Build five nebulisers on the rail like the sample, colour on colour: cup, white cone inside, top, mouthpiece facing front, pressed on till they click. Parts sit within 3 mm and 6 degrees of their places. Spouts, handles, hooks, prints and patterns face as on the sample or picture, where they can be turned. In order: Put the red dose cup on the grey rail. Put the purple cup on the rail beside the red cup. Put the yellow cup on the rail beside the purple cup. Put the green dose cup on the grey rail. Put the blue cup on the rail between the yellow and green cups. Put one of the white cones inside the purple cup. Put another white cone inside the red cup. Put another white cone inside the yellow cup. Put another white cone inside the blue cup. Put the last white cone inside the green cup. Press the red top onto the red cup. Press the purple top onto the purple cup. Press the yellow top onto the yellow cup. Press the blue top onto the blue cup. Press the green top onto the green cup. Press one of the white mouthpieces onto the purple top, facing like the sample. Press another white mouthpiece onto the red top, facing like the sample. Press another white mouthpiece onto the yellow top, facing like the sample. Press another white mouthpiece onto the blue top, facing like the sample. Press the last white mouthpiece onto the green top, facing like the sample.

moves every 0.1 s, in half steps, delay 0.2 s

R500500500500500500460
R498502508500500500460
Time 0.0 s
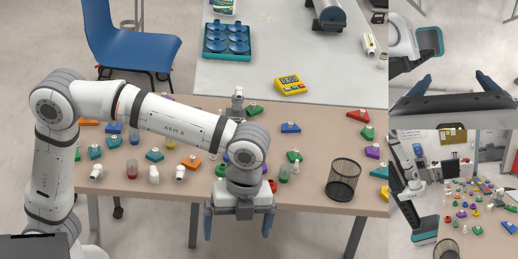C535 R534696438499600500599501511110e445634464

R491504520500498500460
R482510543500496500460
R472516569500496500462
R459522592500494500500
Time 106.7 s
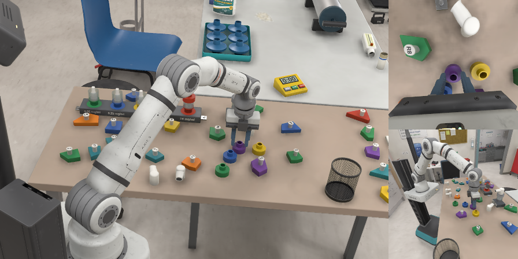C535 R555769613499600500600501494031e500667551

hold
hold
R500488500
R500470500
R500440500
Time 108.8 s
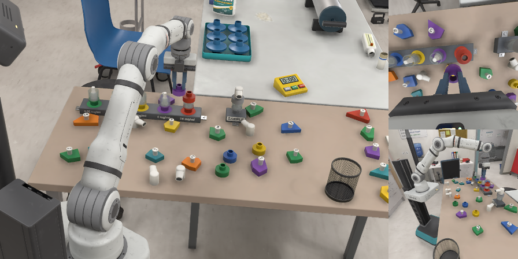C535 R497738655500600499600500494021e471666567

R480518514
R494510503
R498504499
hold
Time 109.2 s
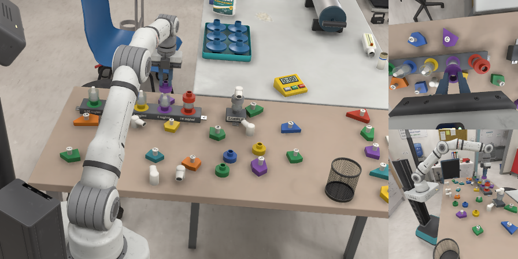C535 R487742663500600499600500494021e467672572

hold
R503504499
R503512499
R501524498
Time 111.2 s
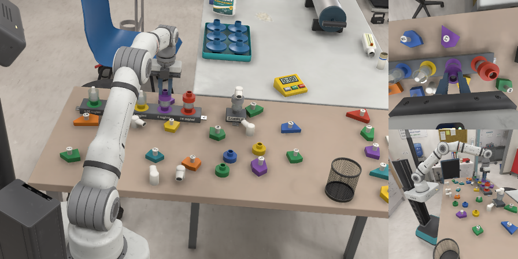C535 R487751662500600500600500494025e468673573

hold
hold
R500486500
R503472499
R515458490
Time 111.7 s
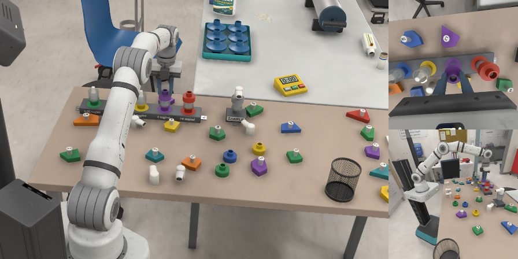C535 R487751662499600500600501494030e468673573

R535458479500500500506
R566472462
R591492446
R607508439
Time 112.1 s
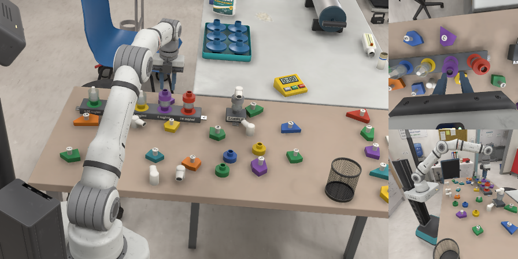C535 R491744660499600500600501494030e469670571

R612514435
R613518433
R614518434
R614520434
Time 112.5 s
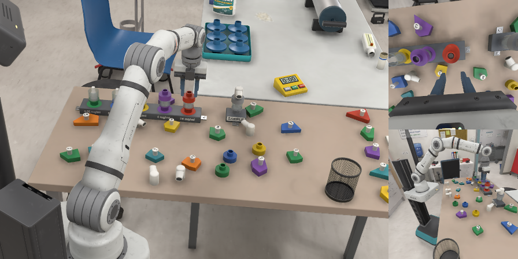C535 R512744648499600500600501494036e478665563

R613520436499500497500
R612520435
R612520435
R612520435
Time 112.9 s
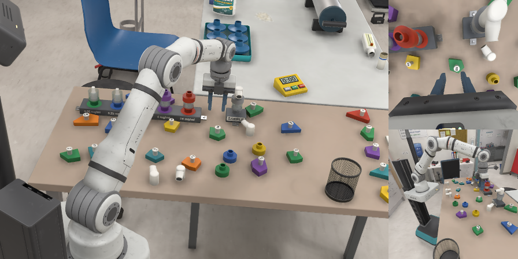C535 R537748633499600500600501494036e489665557

R608520438
R592520445
R573522457
R547520474
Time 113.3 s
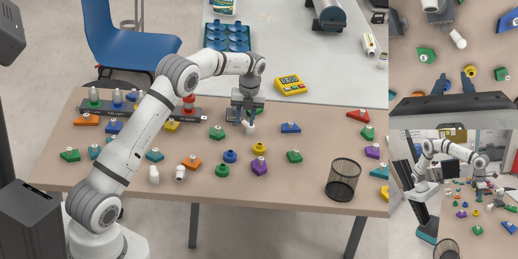C535 R561753619499600500600501494036e501668552

R524518486
R510508494
hold
hold
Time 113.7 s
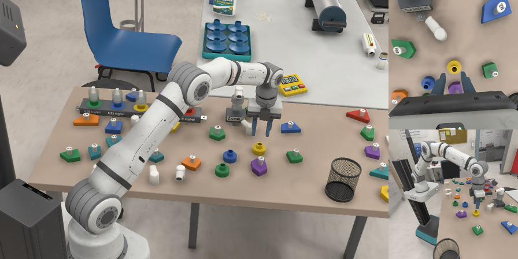C535 R572757612499600500600501494036e508672550

hold
R498500499
R498502499
R500514500
R499530502
R499546502
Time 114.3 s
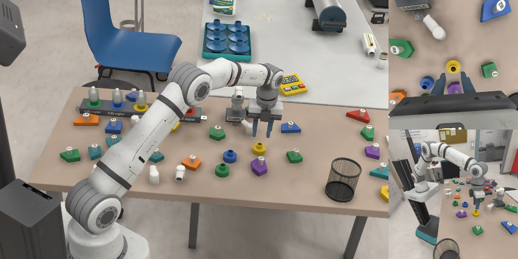C535 R572758612500600500600500494036e508672550

R499550502
R499540502
R500526500500500500473
R500512500
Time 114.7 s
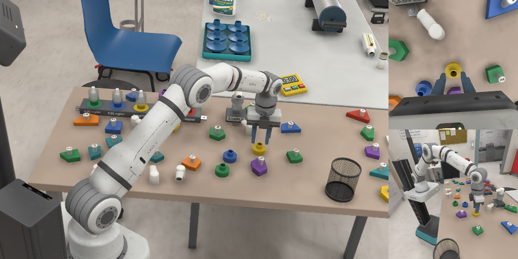C535 R572766612500600500600500494036e509675551

R500504500
hold
hold
hold
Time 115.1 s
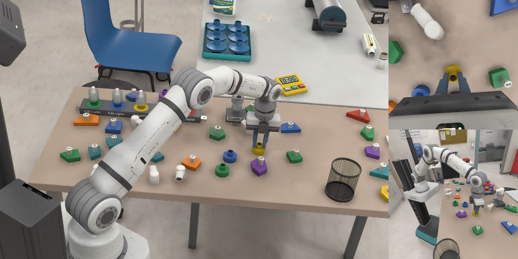C535 R572770612500600500600500494022e510677552

R500488500
R500472500
R500444500
R498424499
R487422502
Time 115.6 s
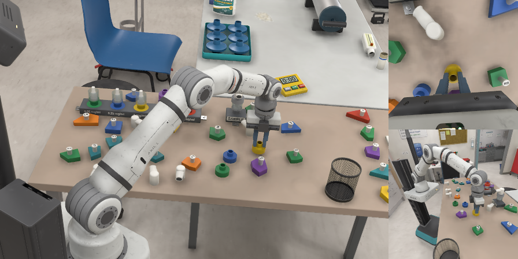C535 R572767612500600500600500494021e509676552

R472432512
R443448527
R414462540
R394474547
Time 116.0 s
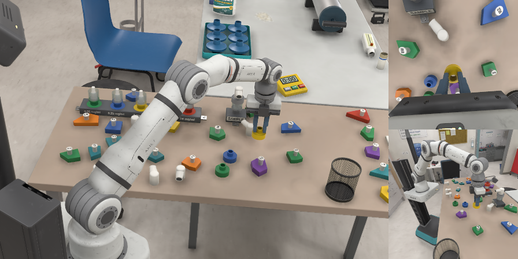C535 R569752614500600500600500494021e505670549

R388482550
R387488552
R387488552
R385488551
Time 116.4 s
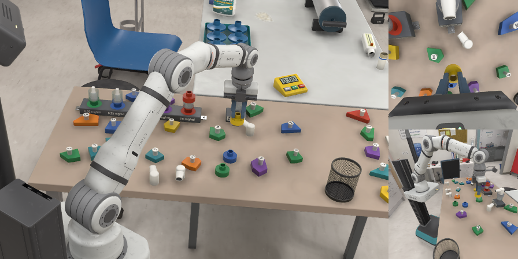C535 R548745624500600500600500494021e494663552

R387486552
R387488552
R386488554
R385488551
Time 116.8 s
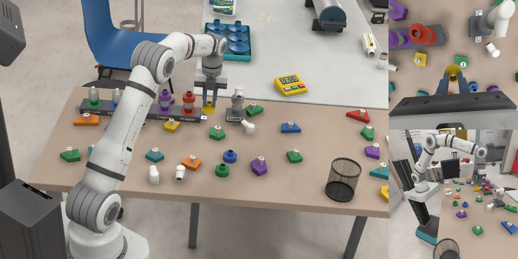C535 R524743635500600500600500494021e482660556

R385488551
R387486552
R388488553
R389490551
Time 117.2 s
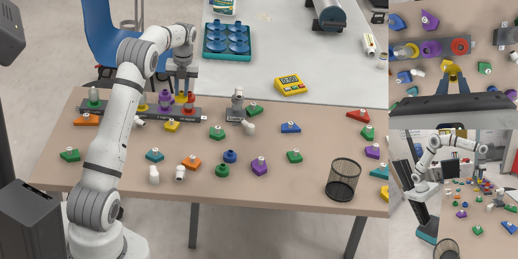C535 R499740647500600500600500494021e471660561

R393494549
R409502542
R428512532
R457518519
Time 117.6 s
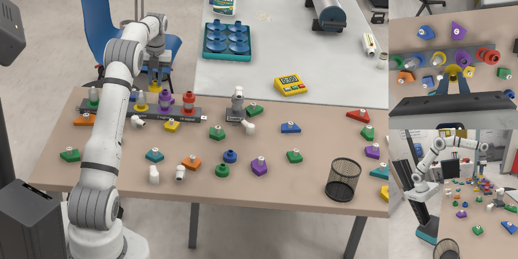C535 R475738659501600499600499494021e461665568

R482518508
R495510501
hold
R500500500
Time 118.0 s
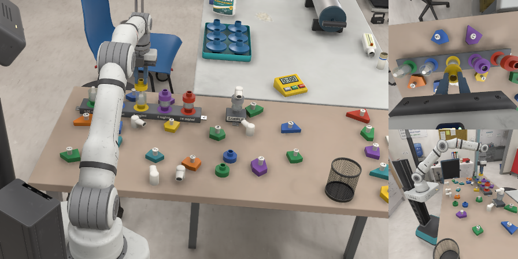C535 R465742664500600499600500494021e457669572

hold
hold
R500506500
R501512498
R501524498
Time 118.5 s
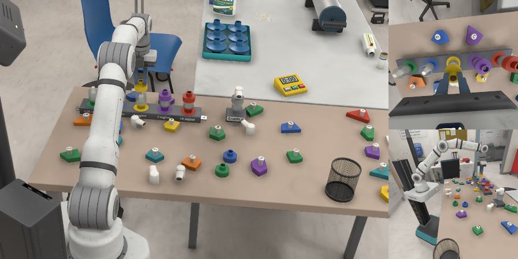C535 R465742664500600500600500494021e457669572

R500532500
R500530500
R500522500
R500520500
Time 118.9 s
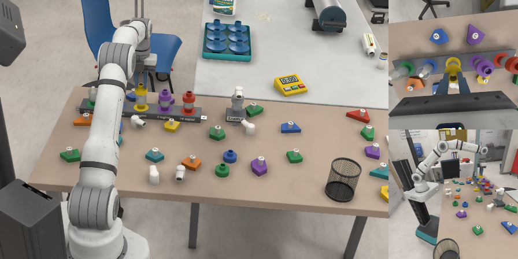C535 R465746663500600500600500494021e457670573

R500520500
R500524500
R500534500
R500542500
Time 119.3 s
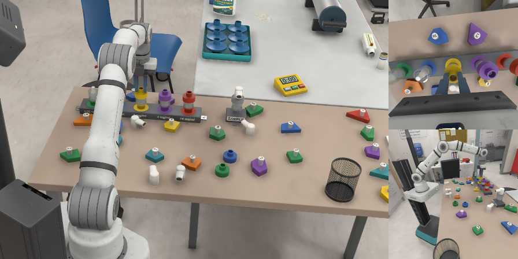C535 R465750664500600500600500494021e457671573

R500550500
hold
hold
R500526500
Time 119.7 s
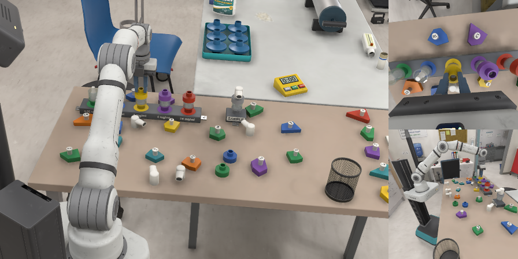C535 R465750664500600502600500494021e457671573

R500506500495500501510
R500502500497500501509
hold
hold
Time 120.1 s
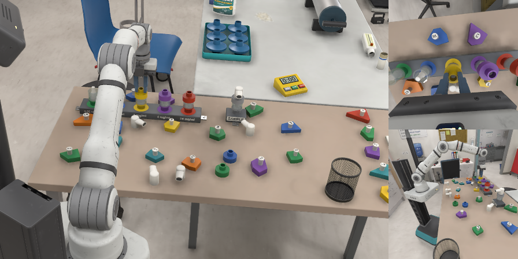C535 R465750664500600500600500494021e457671573

hold
hold
R500500500
hold
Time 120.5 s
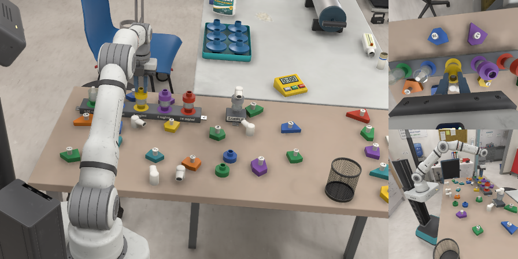C535 R465751664500600500600500494025e457671573

hold
hold
R500488500
R502472497
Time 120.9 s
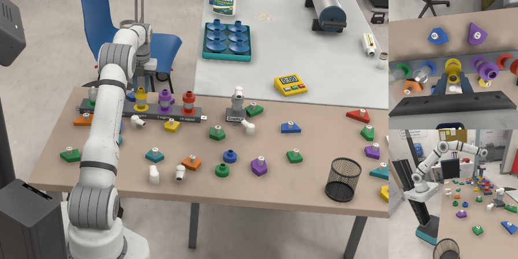C535 R465751664500600500600500494030e457670573

R511456488
R526448478500500500506
R550460462
R573480445
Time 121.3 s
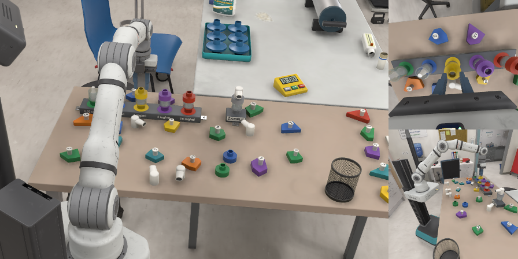C535 R465747663500600500600500494030e457668571

R587500433
R595512428
R597520424
R599520425
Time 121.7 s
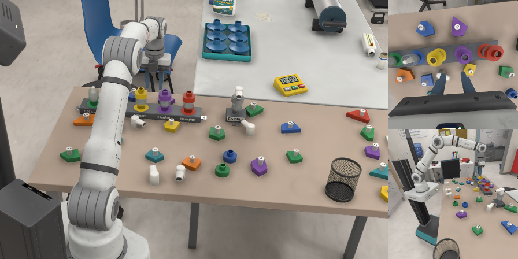C535 R480740652500600500600500494036e463660562

R598520427
R596520426
R596522426498500499500
R598520427
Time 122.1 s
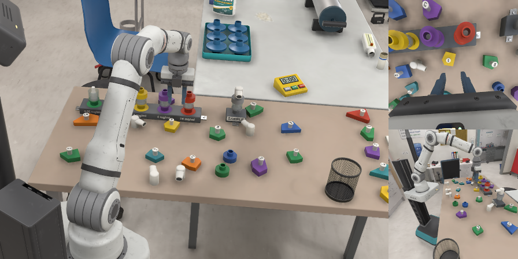C535 R501744635499600501600501494036e471654553

R598522427
R596522426
R595520428
R591520430
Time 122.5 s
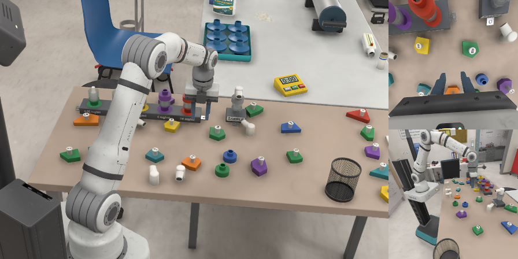C535 R522749619499600500600501494036e480651545

R575522442
R558522455
R538520471
R521518484
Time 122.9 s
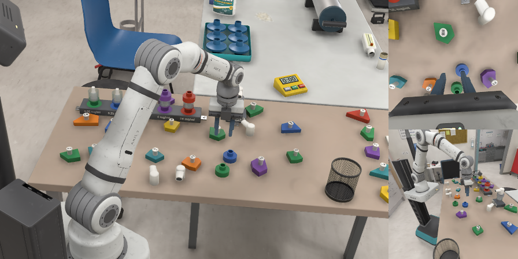C535 R541754604499600500600501494036e488652540

R506510494
R501502498
hold
hold
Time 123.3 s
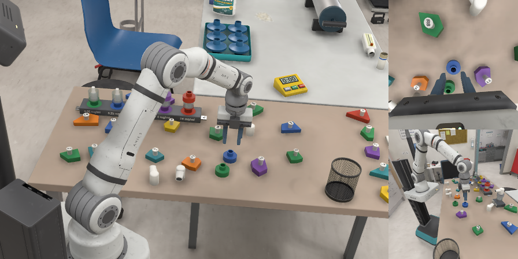C535 R546758600499600500600501494036e491653540

R500514500
R500530500
R500544500
R500550500
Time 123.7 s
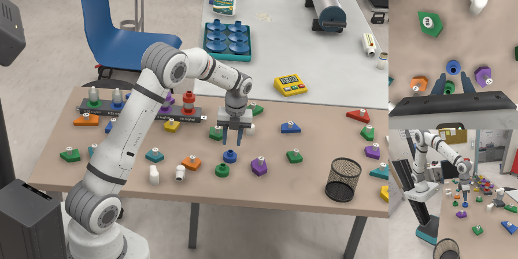C535 R546759600500600500600500494036e492654540

R500540500
R500526500500500500473
R500512500
R500504500
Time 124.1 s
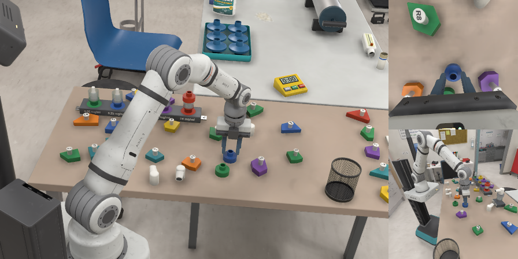C535 R546769600500600500600500494036e494657543

hold
R498500499
hold
hold
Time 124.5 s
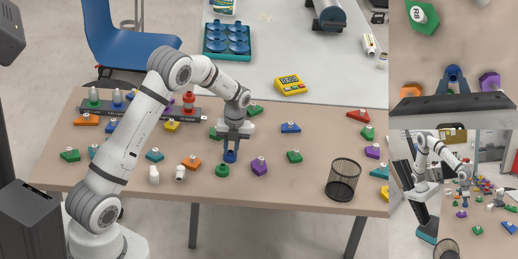C535 R546770600500600500600500494022e495658543

hold
R500488500
R500470500
R500444500
R497424501
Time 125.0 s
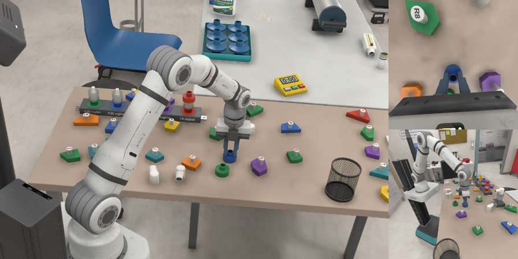C535 R546769600500600500600500494021e494657543

R487422506
R472432516
R443450534
R414464552
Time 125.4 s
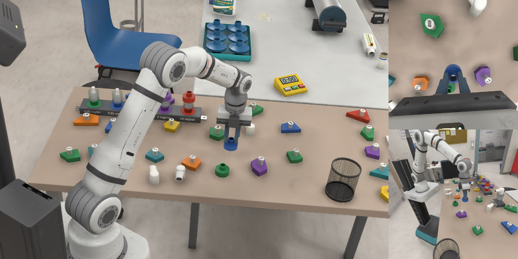C535 R546757600500600500600500494021e490652539

R397476563
R390484566
R392488567
R392488567
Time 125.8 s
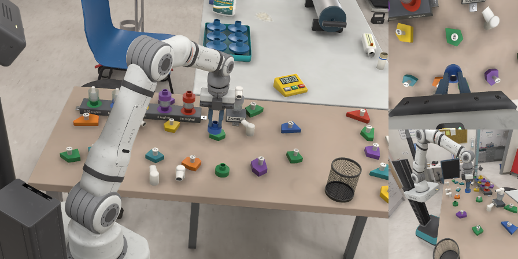C535 R529746611500600499600500494021e481649540

R390488566
R391488564
R391488564
R390488566
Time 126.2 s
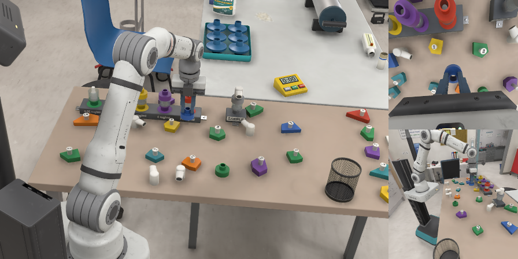C535 R505744626500600499600500494021e472649546

R390490566
R392488567
R392488567
R390488566
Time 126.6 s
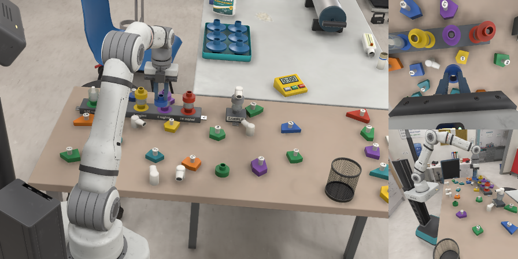C535 R482741640500600499600500494021e463653554

R393490565
R398494561
R412504553
R430512541
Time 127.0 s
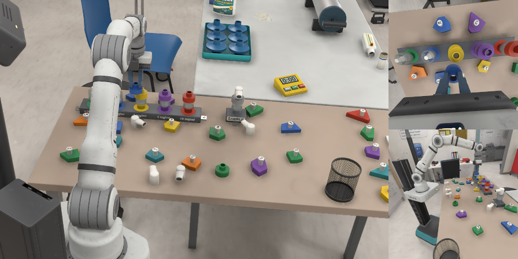C535 R458739655500600499600499494021e454660564

R458518524
R481518512
R495510504
hold
